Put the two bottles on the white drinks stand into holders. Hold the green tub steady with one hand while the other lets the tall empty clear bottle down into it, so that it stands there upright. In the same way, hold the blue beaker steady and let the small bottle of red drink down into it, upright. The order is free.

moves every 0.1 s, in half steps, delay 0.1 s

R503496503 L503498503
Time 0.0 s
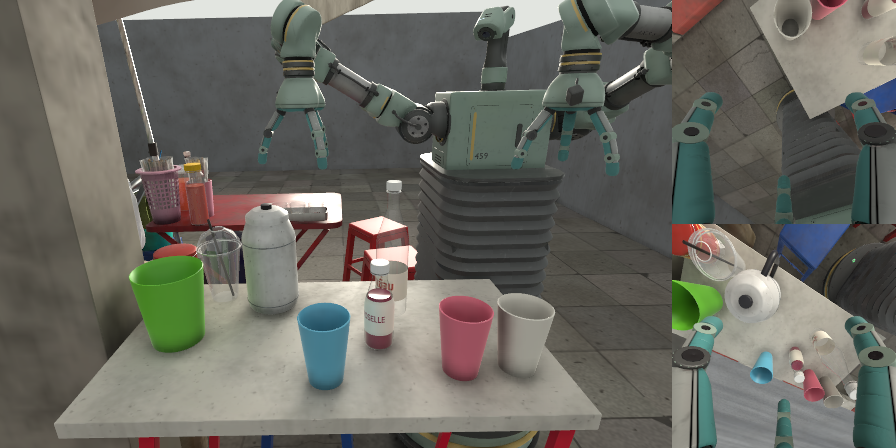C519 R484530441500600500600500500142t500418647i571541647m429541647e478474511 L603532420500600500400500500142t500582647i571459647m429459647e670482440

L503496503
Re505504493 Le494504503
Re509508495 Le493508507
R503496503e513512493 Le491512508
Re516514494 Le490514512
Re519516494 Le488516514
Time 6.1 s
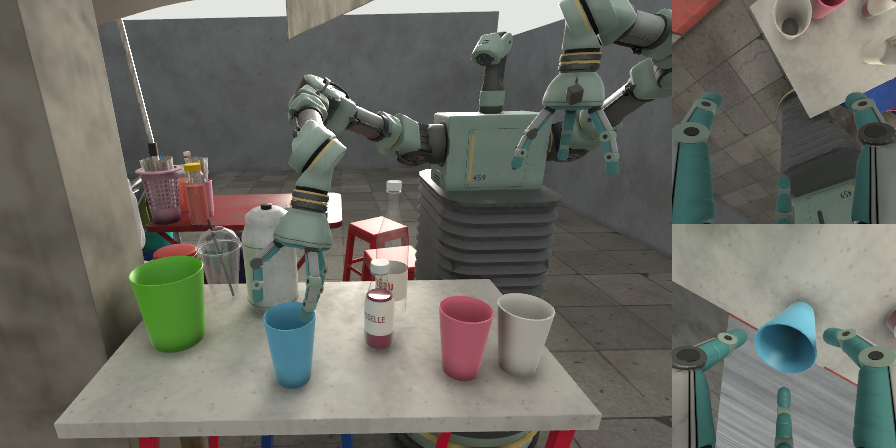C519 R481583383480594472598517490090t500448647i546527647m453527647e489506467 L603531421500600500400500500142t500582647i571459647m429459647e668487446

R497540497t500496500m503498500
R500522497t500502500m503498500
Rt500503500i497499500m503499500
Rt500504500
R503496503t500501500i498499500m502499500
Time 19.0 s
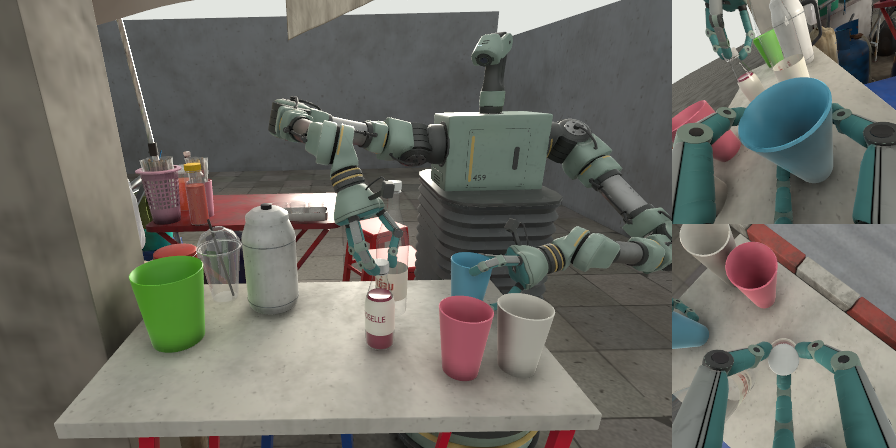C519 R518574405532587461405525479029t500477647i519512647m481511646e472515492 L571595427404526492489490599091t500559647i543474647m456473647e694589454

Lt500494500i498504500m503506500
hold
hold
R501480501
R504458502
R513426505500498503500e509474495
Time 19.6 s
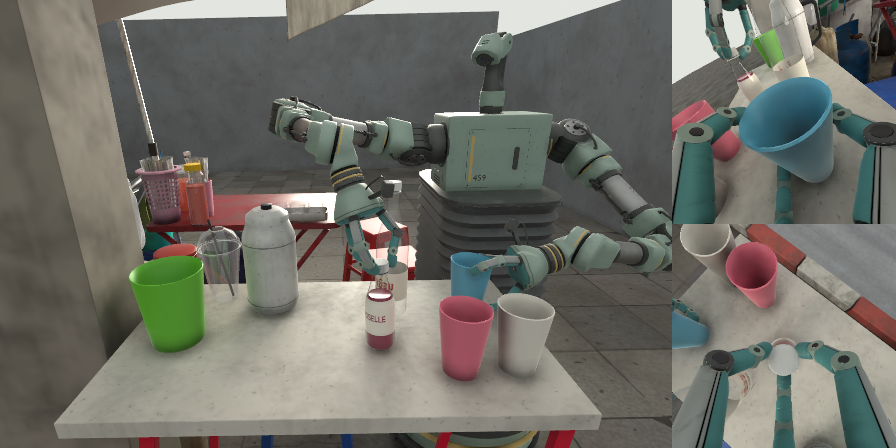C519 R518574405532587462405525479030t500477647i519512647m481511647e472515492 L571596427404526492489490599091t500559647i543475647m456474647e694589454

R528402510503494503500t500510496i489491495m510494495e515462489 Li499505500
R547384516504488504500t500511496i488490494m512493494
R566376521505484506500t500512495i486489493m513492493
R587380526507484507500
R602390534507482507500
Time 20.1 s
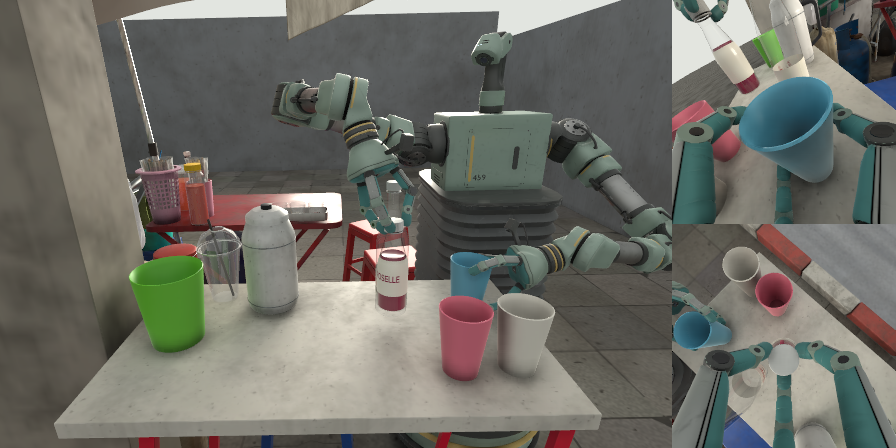C519 R526553407531588466406523473029t500477647i519512647m481511646e475506491 L571596427404526492489490599091t500559647i544475647m456474647e694589455

R613406543505482506500
R617420553504482504500e545440478
R620436563501482501500
R620452572500480500500
R615468579500478500500
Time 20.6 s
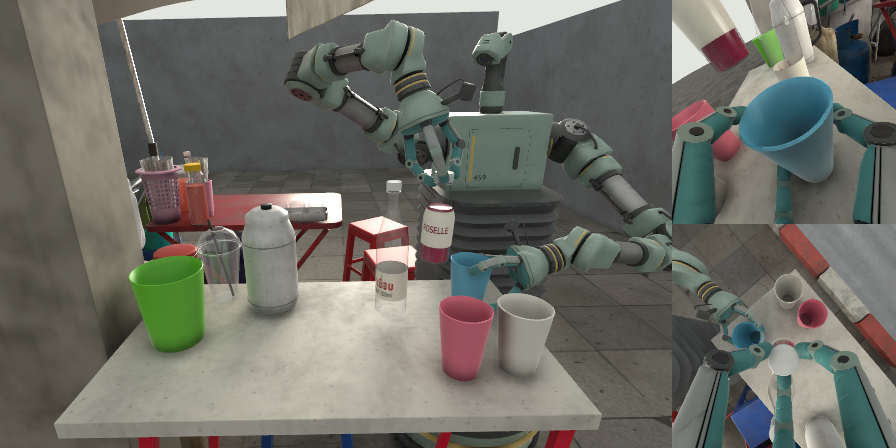C519 R553534419532591473410520461029t500477647i519512647m481511646e486489487 L571596427404526492489490599091t500559647i544475647m456474647e694589455

R607484581500476500500
R586500570501478499500
R561510552501482499500e514496482
R533510530i487489493
hold
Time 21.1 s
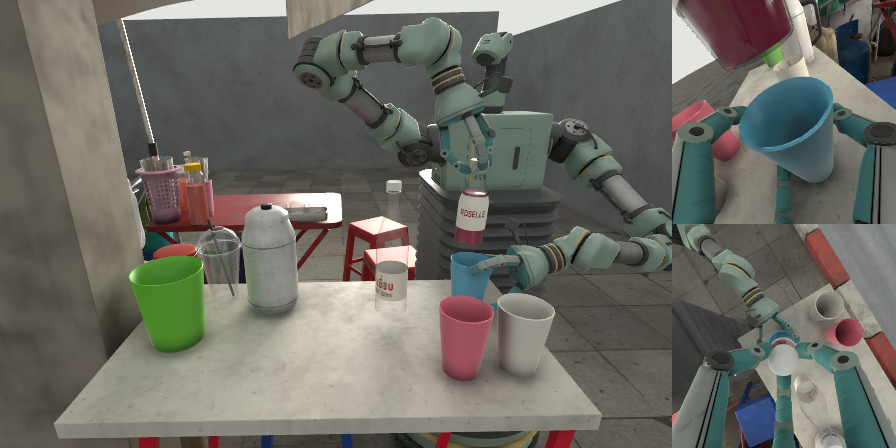C519 R570534432536591478417521448029t500477647i519512647m481511646e491484484 L571595427404526492489490599091t500559647i544475647m456474647e694589454

R504498504
hold
hold
R503510500
R506526497499500499500
R506540497
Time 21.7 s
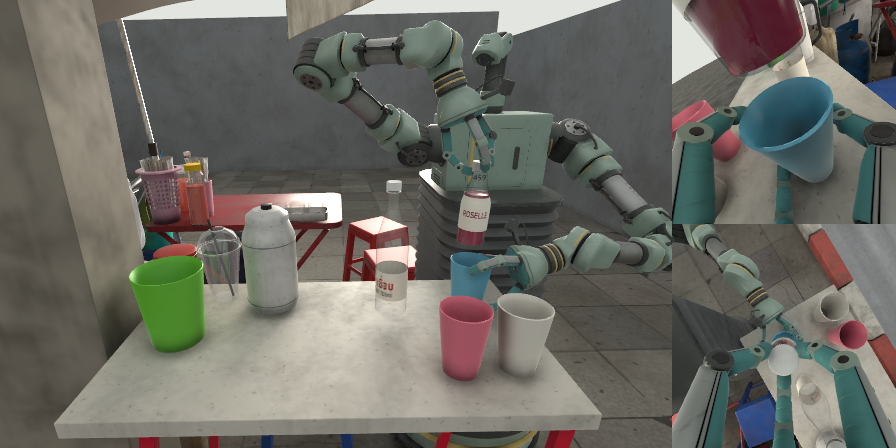C519 R570536432536591479417521448029t500477647i519511647m481511646e490485484 L571595427404526492489490599091t500559647i544475647m456474647e694589454

R506544497497500497500
R503546500i488488493m512492494
R501548501
R500556503
R499564501e495530477
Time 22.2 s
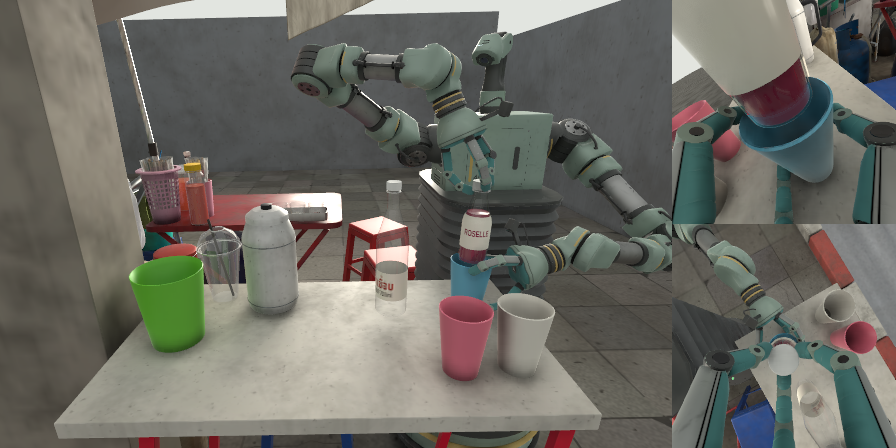C519 R571546431538590478417522448029t500477647i519511647m481511646e489489481 L571596427404526492489490599091t500559647i544475647m456474647e694589454

R500570500e493534474
R499574499
R500570500
R499564501
R500548503
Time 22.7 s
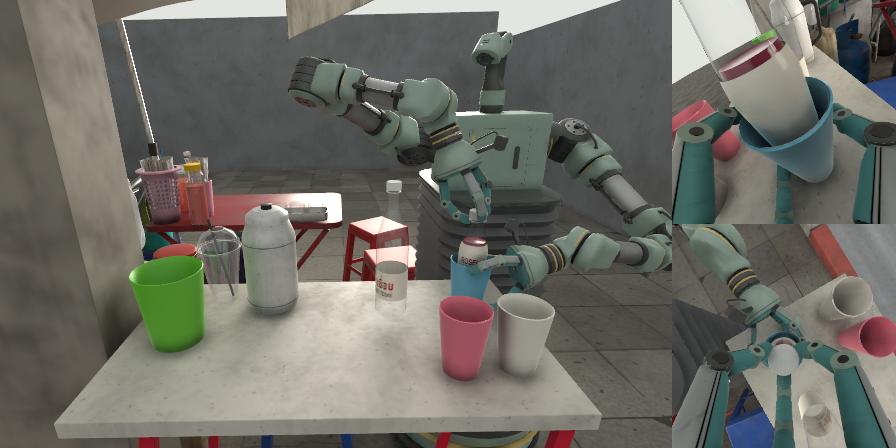C519 R570562431538590478418522448029t500477647i519511647m481511646e488496477 L571596427404526492489490599091t500559647i544475647m456474647e694589455

R500532503
R500522503
R500516503
R501510501
hold
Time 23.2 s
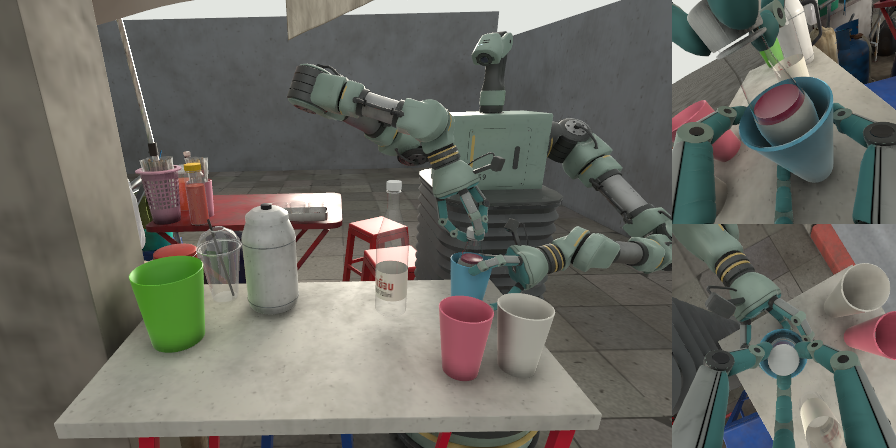C519 R570570431538590478418522448029t500477647i520511647m481511646e487498475 L571596427404526492489490599091t500559647i544475647m456474647e694589455

hold
hold
R501496501
hold
hold
hold
Rm511492494
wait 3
Ri488490494m510492495 Li498504499m502505499
R503498503t500506498i494495498m505496498 Lt500497500i499502500m501502500
Rt500499500i501500500m500501500 Lt500501500i501500500m500500501
Rt500498500i501501500m499501500 Lt500502500i502499500m499499500
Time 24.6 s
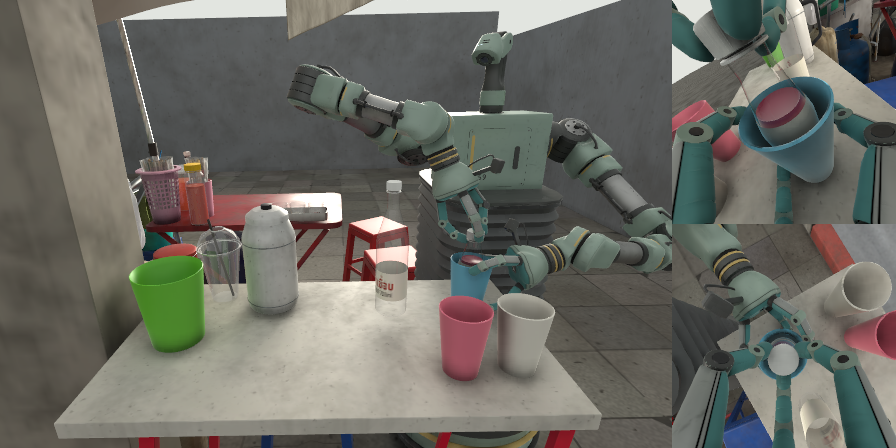C519 R570570431538590478418522448030t500476647i520511647m481511646e488498475 L571596427404526492489490599092t500560646i544475647m456474647e694589455

Rt500497500i502501500m498501500 Lt500503500i503499500m497499500
Rt500497500i503501500m497502500 Lt500503500i504498500m496498500
Rt500496500i505502500m495503500 Lt500503500i507496500m493497500
Rt500498500i503502500m495503500 Lt500499500
Ri502502499 Lt500497500
Rm499500500 Lt500496500
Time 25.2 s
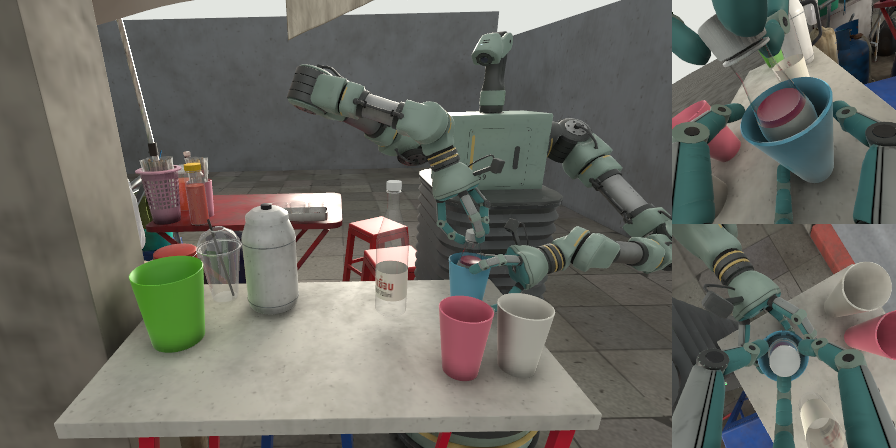C519 R570570431538590478417522448041t500471647i525514647m476514647e488498475 L571595427404526492489490599105t500564646i551471647m449470647e694589455

hold
Rt500492500i507504500m493504500 L514492503t500507500i507496500m493496500
Rt500484499i514508500m486508500 L532484503t500508500
Rt500477499i520512500m480512500 L552474504
Rt500475500i523513500m478513500 L564470504t500501500
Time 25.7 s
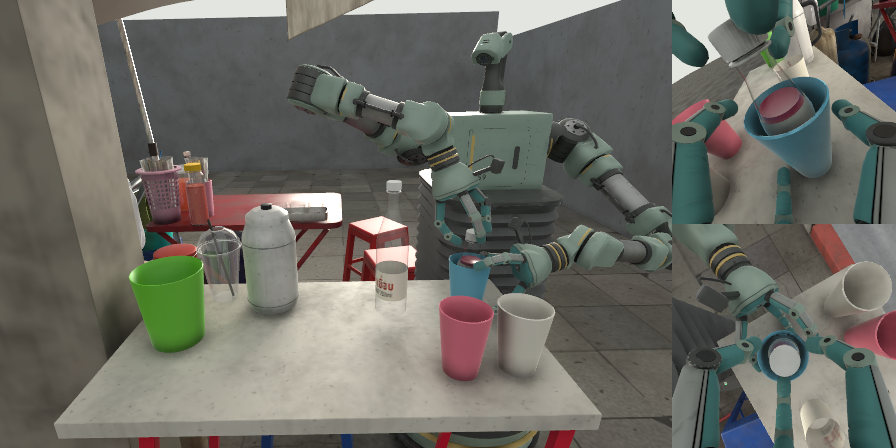C519 R570570431538590478418522448072t500455647i537522647m462522647e488498475 L575594428404526492489490599119t500569646i558467647m442466647e698587455

L568468506
Rt500491500 L568468506
R500498503503500506500 L559478517
R500502503508500514500 L544498530
R500504503512500522500 L527510535
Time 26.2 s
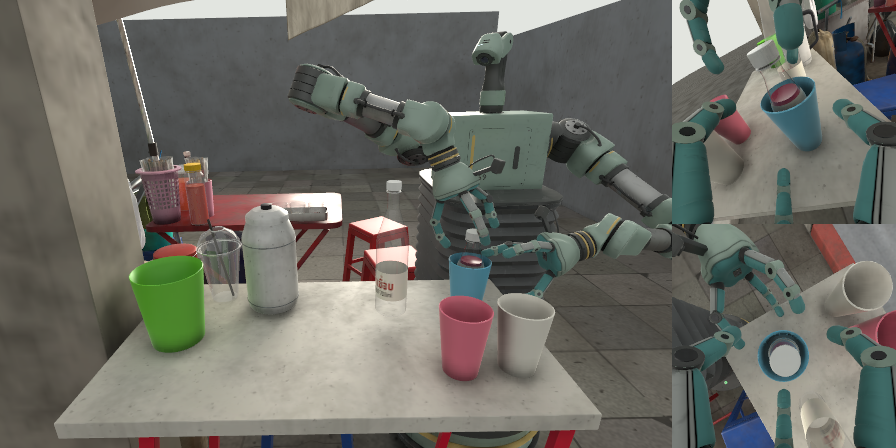C519 R570570431535591479417520448107t500438647i554531647m447531647e489497474 L588589430404526492489490599119t500568646i559467647m442466647e710583459

R500504503514500525500
R500500503512500519500
R500498503508500512500
R500498503 L500498503
hold
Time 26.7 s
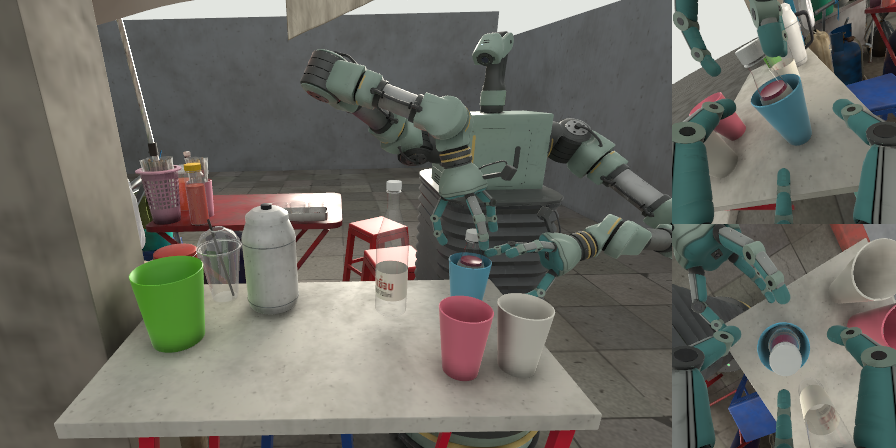C519 R569571431524596486415514449107t500438647i554531647m447531647e496492470 L590591432404526492489490599119t500568646i559467647m442466647e712584461

hold
R501500501
R501514501
R500532503t500507500i497498500m503498500
R498548504i490494500m510494500
R497556503
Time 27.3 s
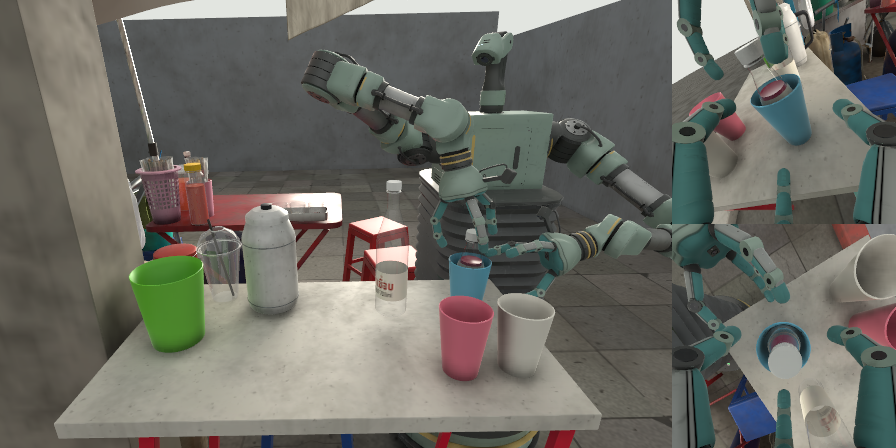C519 R569575431524596487415514449103t500442647i552530647m448530647e496493468 L590591432404526492489490599119t500568646i559467647m442466647e712584461

R499554501t500505500i496498500m504498500
R500548503t500497500i499500500m501500500e501532477
R501538501t500501500i494497500m506497500
R501530501t500499500i498499500m501499500
R501518501t500504500
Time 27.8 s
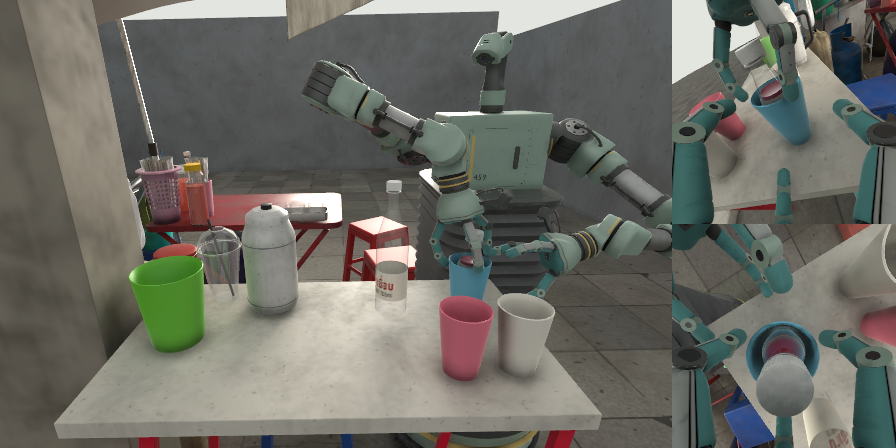C519 R569585431524596487415514449089t500444647i544526647m456526647e497498464 L590591432404526492489490599119t500568646i559467647m442466647e712584461

Rt500501500i499499500m501499500
Rt500506500i492495499m508495499
Rt500503500i497498500m503499500
Rt500505500i500500499m500500499
Rt500502500i496498500m504498500
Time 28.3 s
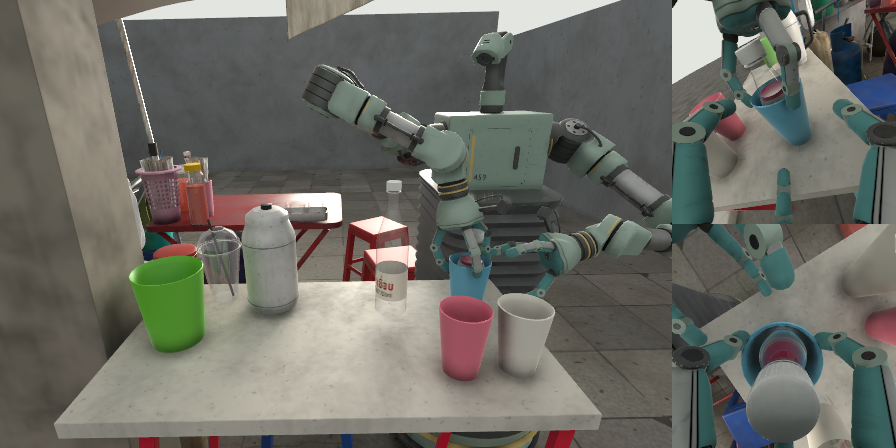C519 R569588431524596486415514449080t500449647i541523647m460523647e497499463 L590591432404526492489490599119t500568646i559467647m442466647e712584461

Rt500507499i488493498m512493498
Rt500512498i481489496m518490496
Rt500514498i481489496m519489496
Rm518490496
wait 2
R500482503
R500470503499502499500
R497462500499506499500
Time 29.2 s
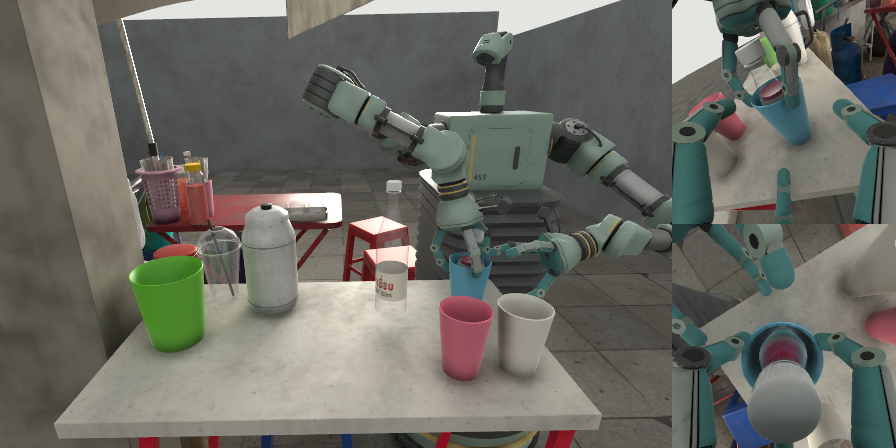C519 R569587431523596487415514449076t500451647i539522646m461522646e497498464 L590591432404526492489490599119t500568646i559467647m442466647e712584461

R494464497499512499500
R489460491500522500500
R484452485500532500500
R477440481500540500500
R471430475500546500500
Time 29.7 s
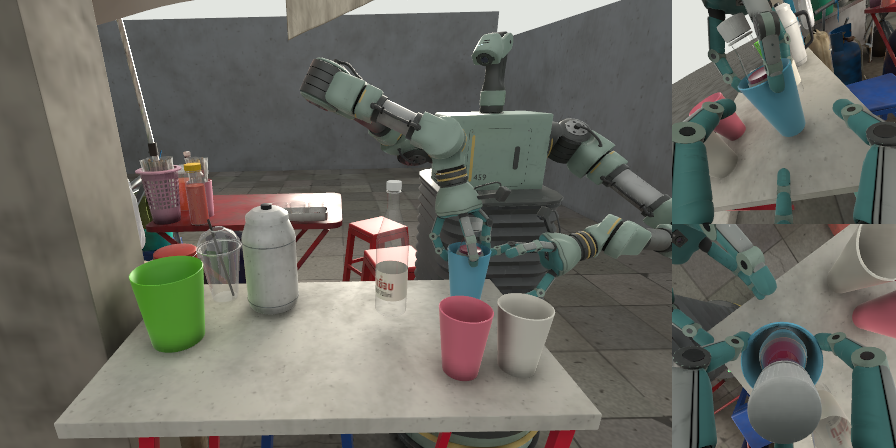C519 R567580429522596484410514459076t500451647i539522646m461522646e496495467 L590591432404526492489490599119t500568646i559467647m442466647e712584461

R466422469499548501500
R462418464499548501500e494472529
R455422460497546500500e493478528
R448426458499544499500
R440436455500544500500i482490496m519491496
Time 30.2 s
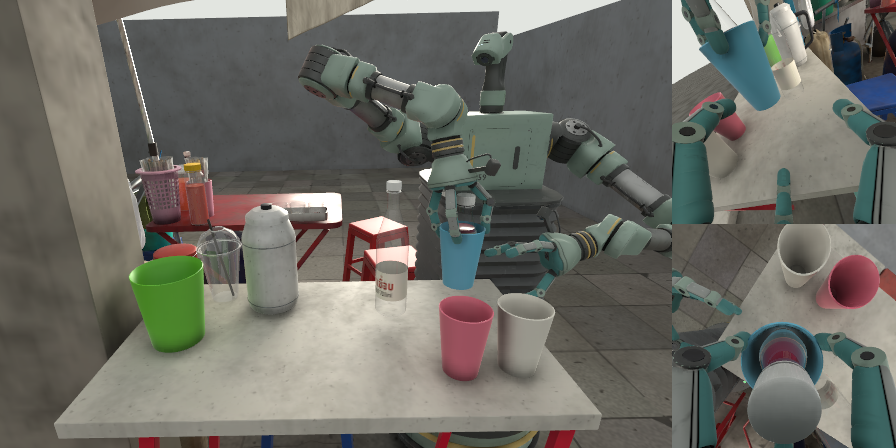C519 R558563421515596476401514496076t500451647i539522646m461522646e494488476 L590591432404526492489490599119t500568646i559467647m442466647e712584461

R433444453500544500500
R424456450500544500500
R417468448500542500500
R412480448499542501500
R407492446499540501500e493514495
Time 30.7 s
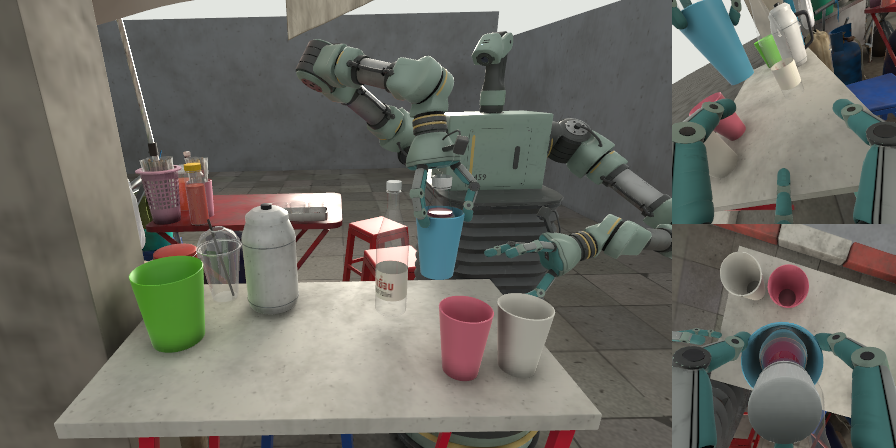C519 R542554410507596473405515527076t500451647i539523646m461522646e492486479 L590591432404526492489490599119t500568646i559467647m442466647e712584461

R406504448499540501500
R405514449500538500500
R406524451500538500500
R407528452499536501500
R407536455499536501500
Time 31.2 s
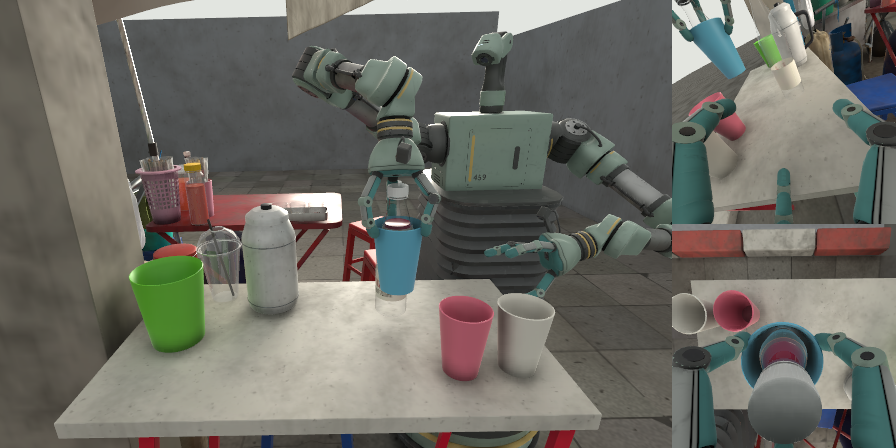C519 R523556399500596472415515551076t500451647i539523646m461522646e491489478 L590591432404526492489490599119t500568646i559467647m442466647e712584461

R408542456499536501500
R410548458499536501500e499542466
R414552459499536501500
R415556461499536501500
R421558464500538500500
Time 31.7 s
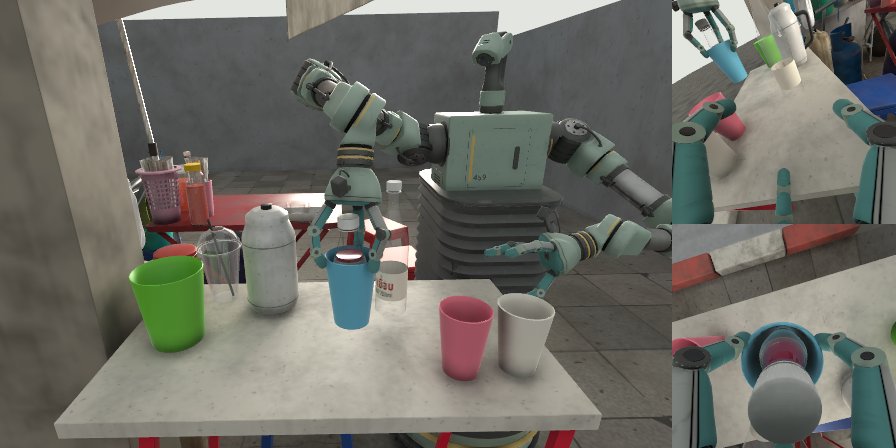C519 R501568388492596474434515574076t500451647i539523646m461522646e490499471 L590591432404526492489490599119t500568646i559467647m442466647e712584461

R432554467500538500500
R443548473499536501500
R461536481499530501500
R476524489499522501500
R490510495499514501500
